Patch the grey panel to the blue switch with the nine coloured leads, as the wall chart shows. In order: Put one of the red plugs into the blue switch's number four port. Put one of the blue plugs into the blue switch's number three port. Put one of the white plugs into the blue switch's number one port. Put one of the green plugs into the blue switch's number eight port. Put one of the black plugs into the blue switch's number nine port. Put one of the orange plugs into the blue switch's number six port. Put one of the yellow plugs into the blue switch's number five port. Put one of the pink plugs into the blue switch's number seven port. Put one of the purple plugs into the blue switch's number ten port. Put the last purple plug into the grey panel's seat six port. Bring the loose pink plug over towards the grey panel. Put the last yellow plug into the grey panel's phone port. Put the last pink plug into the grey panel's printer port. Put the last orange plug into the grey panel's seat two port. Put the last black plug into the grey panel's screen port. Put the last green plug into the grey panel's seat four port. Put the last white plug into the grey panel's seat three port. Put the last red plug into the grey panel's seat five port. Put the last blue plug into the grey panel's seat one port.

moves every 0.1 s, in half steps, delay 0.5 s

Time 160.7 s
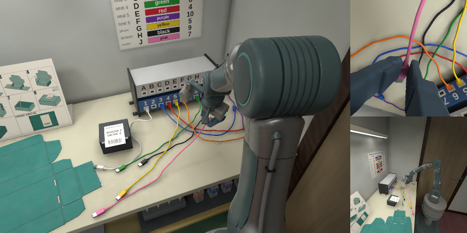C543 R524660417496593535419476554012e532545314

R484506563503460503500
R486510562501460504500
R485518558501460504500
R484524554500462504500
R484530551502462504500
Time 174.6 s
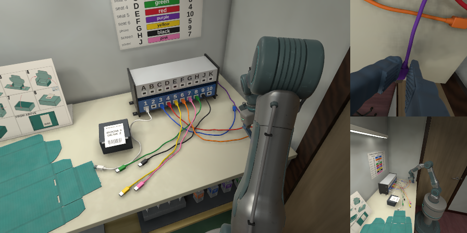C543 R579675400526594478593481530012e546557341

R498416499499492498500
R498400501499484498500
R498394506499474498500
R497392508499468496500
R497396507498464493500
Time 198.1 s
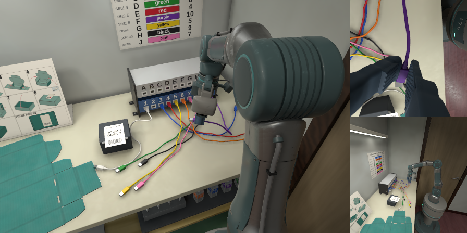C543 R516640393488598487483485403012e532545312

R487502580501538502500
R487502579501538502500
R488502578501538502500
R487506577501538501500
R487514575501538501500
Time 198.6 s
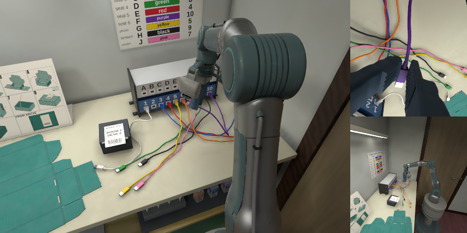C543 R512641416483598491448483416012e531550330

R486520574502536501500
R486528568500536503500
R487530560501534503500
R488528548502526501500
R490524537502520501500
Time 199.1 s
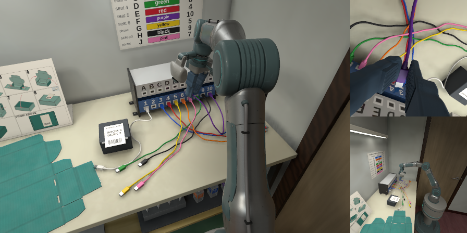C543 R509643438480598497423482439012e529559346

R493516529
R492510523500504500500
hold
R497500501
R501496498502500501500
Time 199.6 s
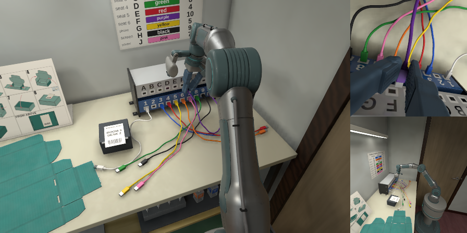C543 R505650454479598502409481464012e528570359

hold
hold
R498498499502500501500
R497498501503500503500
R497498503
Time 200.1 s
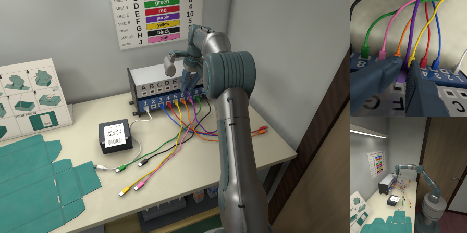C543 R504653459479598503407481467012e527574363

R496498505
R496498507
R496498505
hold
hold
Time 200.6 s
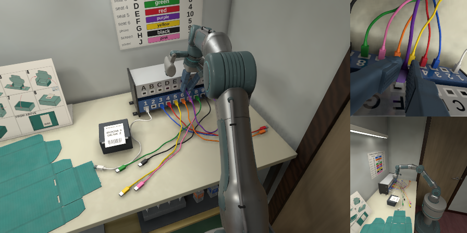C543 R504653459477597504408480467012e527574363

R497498509
R494498517502500501500
R491500522
R491500522504502501500
R491500522
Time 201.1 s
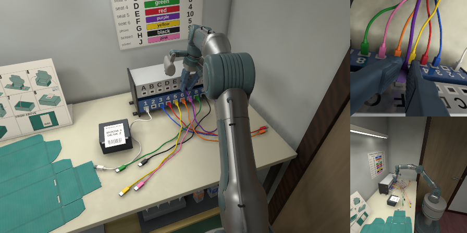C543 R503653460477597504408480467012e527575364

hold
R497500510
R498500506
R500498500503500499500
R501498496
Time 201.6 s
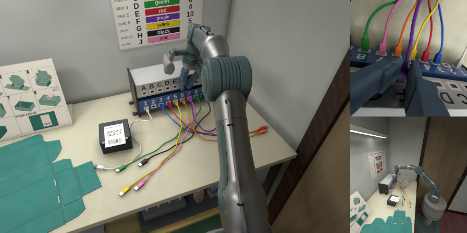C543 R502653463477597503408479468012e526579367

hold
R501498496500500500500
hold
hold
R501498496500500500510
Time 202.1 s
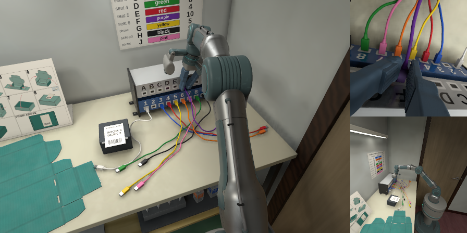C543 R502653463477597504408480467012e527578367

R499498496500500500503
R499496496
R499484496
R501470492
R501458477500492500500
R501458460500482500523
R494470440501472498500
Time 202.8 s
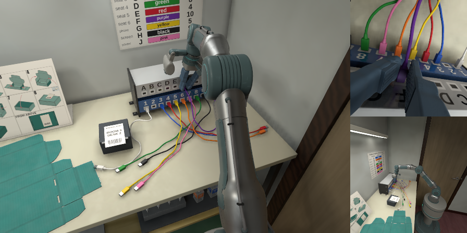C543 R502653463477597504408480467015e527577366

R486482428501466498500
R479490422501464498500
R475494422499464497500
R473498423499462497500
R472500424498462499500
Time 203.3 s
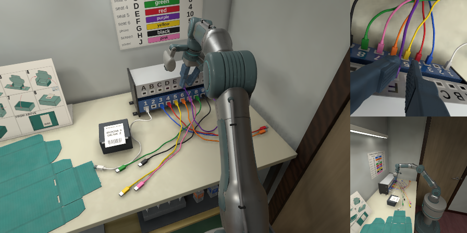C543 R503645457477597503411480459016e527573362

R470500424500462500500
R469502424500462500500
R468502424502462499500
R468502424500464497500
R467500426499464498500
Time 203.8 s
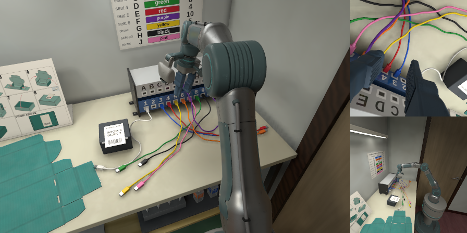C543 R497644437479598496429482432038e525562349

R468502426500462500500
R469502426500462500500
R469502424500464500500
R469502426500464500500
R468502425502462500500
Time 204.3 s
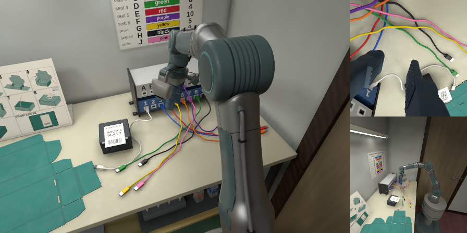C543 R489645419482598491454484413038e522554337

R470502426502462500500
R469502426500464500500
R471504429500464500500
R471508431500462500500
R474514433500462500500
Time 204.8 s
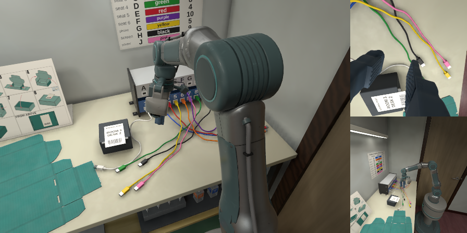C543 R481646400487598486486484402038e520550325

R475522436500464500500
R476530442502464501500
R478536446502462501500
R482544449499462502500
R485550454499464502500
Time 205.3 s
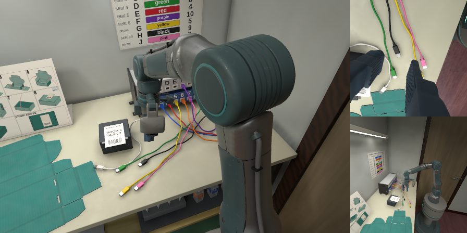C543 R472649379493598484523486404038e519546315

R487554460502464501500
R488554465502466501500
R491544473502476501500
R496528483501484501500
R500510492
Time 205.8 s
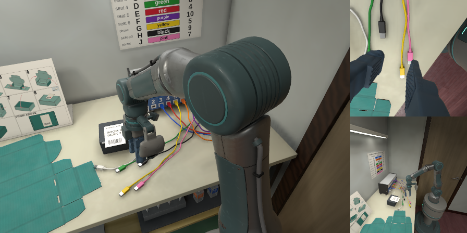C543 R466657366498599483552487416038e517546311

R501502496499498501500
hold
hold
hold
hold
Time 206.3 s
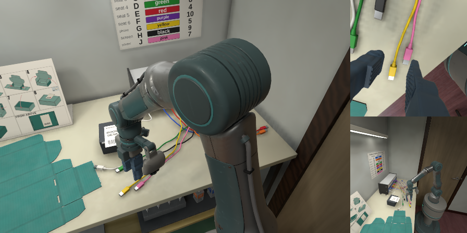C543 R463670358502599485573488432038e512547313

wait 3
R510508499500500500483
R517522500
R520532500500498500500
R520536500
R518534499
R514530500
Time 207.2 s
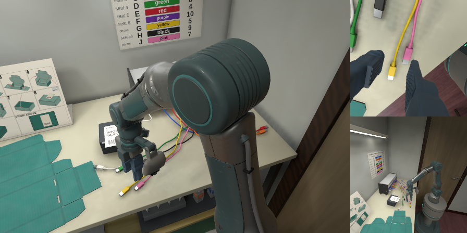C543 R463671358501599484573488432038e512547313

R507526499
R503520500
R500514500
R500510500
R500506500
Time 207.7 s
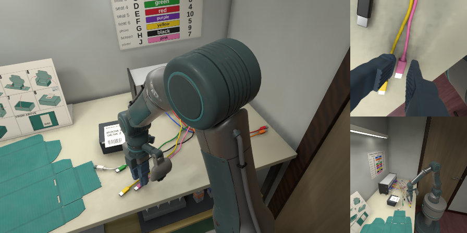C543 R467680358502599484573488433021e510549317

R501506499501500499493
hold
hold
R501504499497500500500
R501504499497500500493
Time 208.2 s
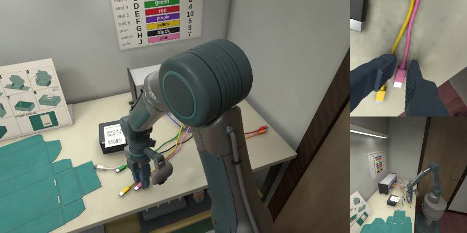C543 R468684359501599484573488433020e508550320

R501506499499500501493
R501506499500500500494
hold
R503496497
R503480497
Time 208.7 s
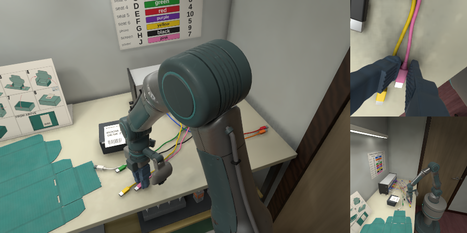C543 R467684359502599484573488433014e508550320

R501462499
R501454499
R501464499
R501482499
R501494499
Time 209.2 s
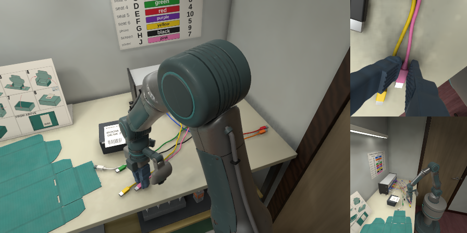C543 R468684359502599484573487433012e508550320

hold
hold
R504484504500506500500
R510466510500512500500
R517442520500522500500
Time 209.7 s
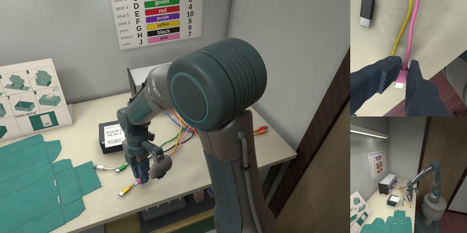C543 R468676359502599484573488433012e511548316

R520426528500532500500
R522416533499536501500
R524414534500536500500
R528420538498538499500
R530428540498538499500
R533440547498538499500
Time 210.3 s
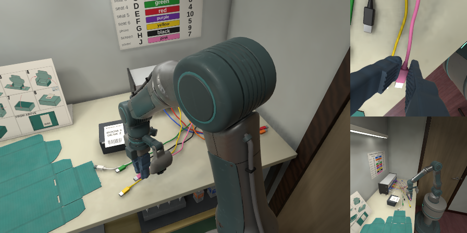C543 R469670361501599484567487427012e515547313

R535450553500536500500
R540464559500536500500
R544474564500538498500
R548486572500538498500
R551496576500538500500
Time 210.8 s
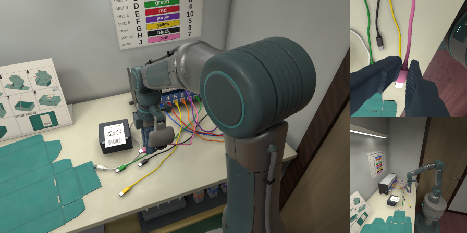C543 R475650370496599484541487410013e522544308

R552500578500538500500
R553500578500538500500
R553502578502536500500
R553502578502536500500
R553500577500538500500
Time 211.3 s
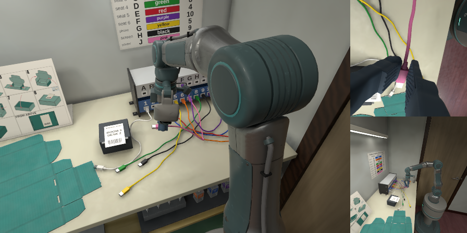C543 R486640387490598485504486401013e524545313

R551500580500538500500
R552502580502538499500
R553502579502536499500
R553500578502538499500
R551502579500538500500
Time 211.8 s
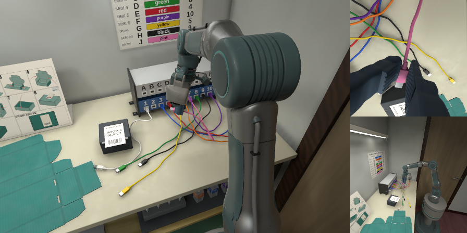C543 R500641409485598489471485406013e527550327

R551502577500538500500
R552504577500536500500
R549510577503536500500
R541518576503538500500
R533526571502536501500
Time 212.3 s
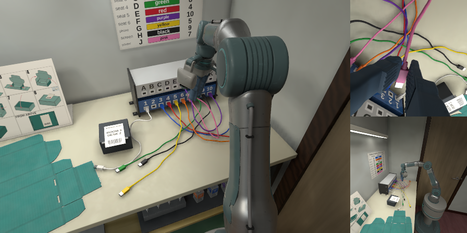C543 R513642430482598494440484422013e531557342

R525532562502532501500
R517534552503526499500
R508528539501520498500
R499518530500512500500
R494510521
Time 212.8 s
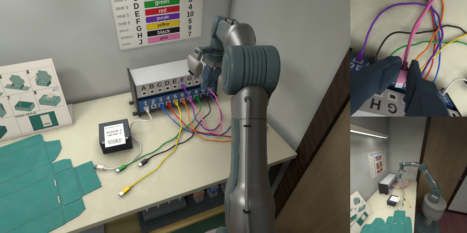C543 R526644452481598500417484447013e536568357

R494504511
R497500501503500499500
hold
hold
hold
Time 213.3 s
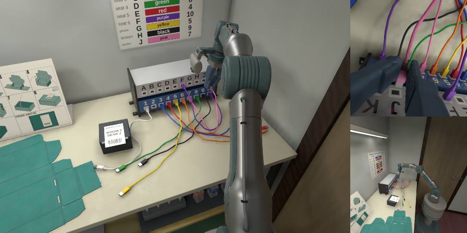C543 R530652465481598504407483466013e538580368

hold
R497498497
R495496496
hold
hold
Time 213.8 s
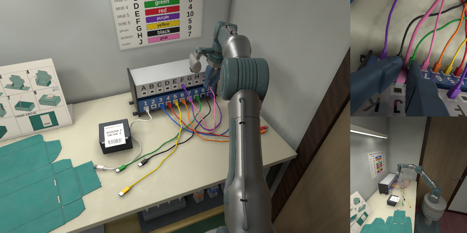C543 R530653467481598505407484466013e538581369

R499498497
hold
R498498499497500501500
R499496504492500504500
R498496506492500504500
R496498507
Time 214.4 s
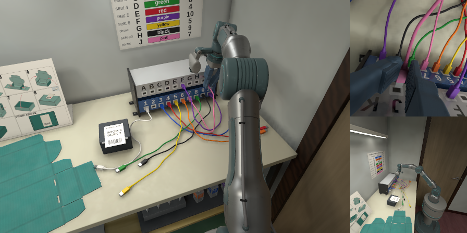C543 R530653467481598505407484466013e538581369

R494496506499500502500
R494496506
R496496505
R497498501500500500495
hold
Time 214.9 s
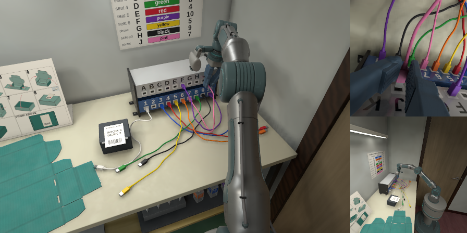C543 R529653468479598501408481467013e538585372

hold
hold
hold
R496498505
R494498513502500501500
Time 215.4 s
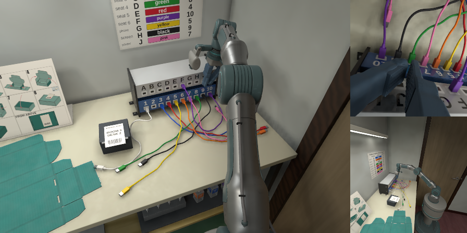C543 R529653470479598500408480467004e538589375

R490500516
R492498512502500501500
R494498506
R498498499
R500498494
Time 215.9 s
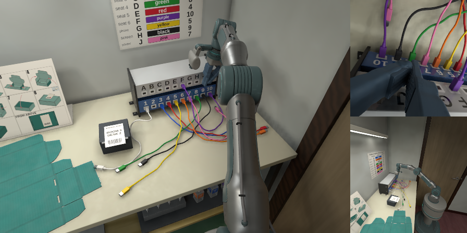C543 R528653471479598501408480467000e538590375

R501498490
R503496484498500499500
R503496484
hold
R500496494
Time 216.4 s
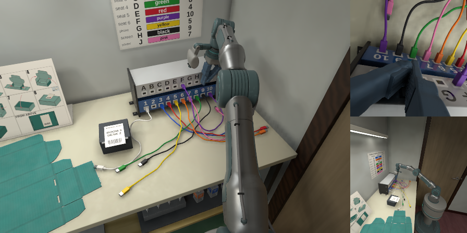C543 R527653474478598501408480467000e538595378

hold
hold
R499496496500500500520
hold
R497496495
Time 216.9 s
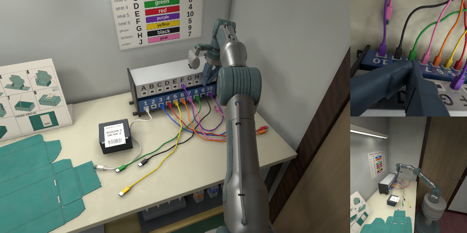C543 R528653471478598501408480467000e538591376

hold
hold
hold
hold
hold
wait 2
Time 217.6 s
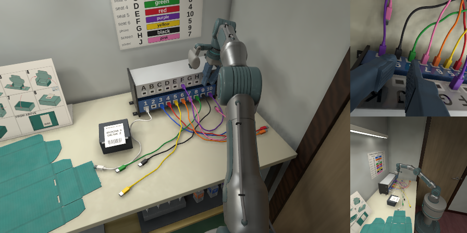C543 R528653471478598500408480467020e538591376

R499496496
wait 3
R497498497501500498503
hold
R497494497500500500500
R499482496
R499470491500498500500
R494458473500492500500
R490458454501484498515
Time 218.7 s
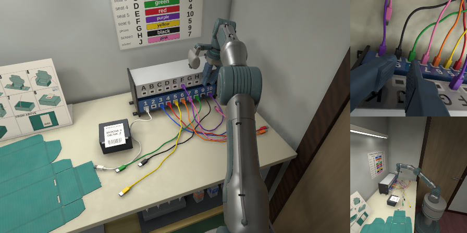C543 R528653471479598500408480467020e538590376

R478468432503474499500
R463482416503466499500
R454492410501462498500
R449496412501460498500
R445500416500462500500
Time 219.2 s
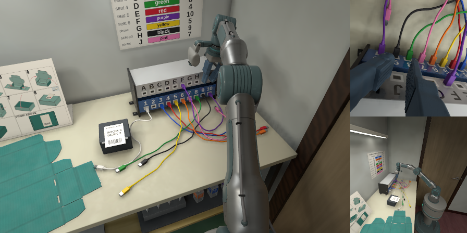C543 R528648469479598500409480465023e538588374

R442498418500462500500
R443500417500462497500
R443500416500462497500
R442502418500462500500
R443502418500462500500
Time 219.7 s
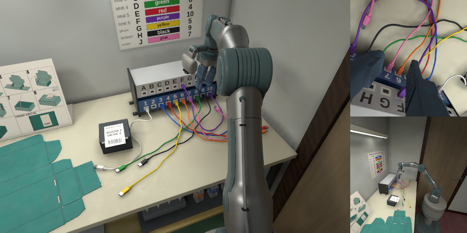C543 R518644449480598496423482439038e533568357

R442502418500462500500
R442500417500464500500
R444500418501464502500
R444500418501462502500
R443502419500462500500
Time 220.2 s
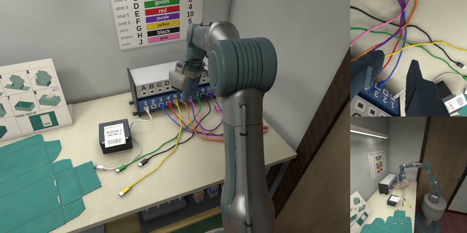C543 R503645427484598490449483416038e527557342

R442502418500462500500
R442502417500462502500
R444500418500462502500
R444502420500464502500
R444502420500464502500
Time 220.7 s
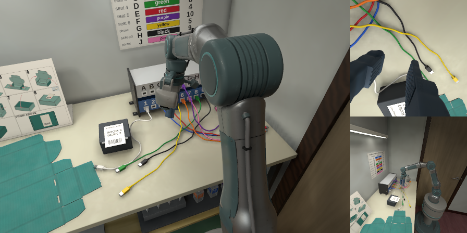C543 R490646408488598487477484404038e522551328

R447506420500462502500
R449510424502462502500
R452522430501462502500
R454532434499462502500
R459544440499462502500
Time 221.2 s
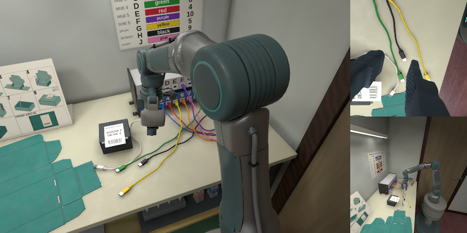C543 R473647384493599484515486402038e519547317

R464554444501464503500
R472562451501464503500
R476566458499466502500
R483554470499474502500
R491536480500484503500
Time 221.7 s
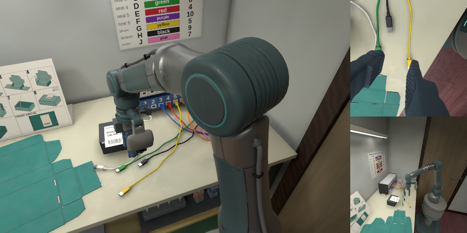C543 R459652365498599484548487413038e515546311

R496514490501492501500
hold
hold
hold
hold
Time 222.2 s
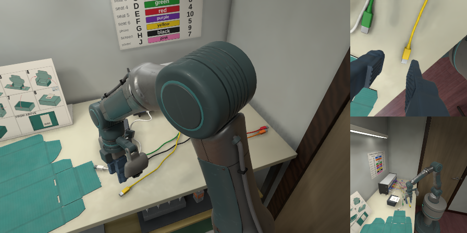C543 R451668353502599484573487432038e507548313

hold
R504498499
R506498500
hold
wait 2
R508510500500502500483
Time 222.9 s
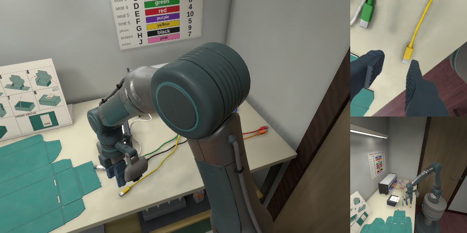C543 R451670352502599484575488435038e506549313

R516522499
R520532501500504500500
R520534501
R517534501501504501500
R513532499
R507526499500502500500
